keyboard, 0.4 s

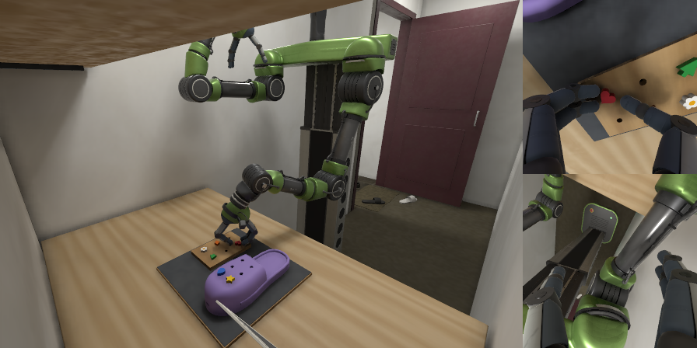R -56 -94 1102, 13 99 9, -95 9 31, 126, tips 0 -75 146, 12 74 147, -12 74 147. L -85 491 692, 0 100 0, -96 0 -27, 26, tips 0 22 130, 12 -21 131, -12 -21 131. Base. Camera 1364, 0 34 94, 100 1 0

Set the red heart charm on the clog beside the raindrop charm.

L> x15 thumb 0 -6 0 index 0 6 0 middle 0 6 0
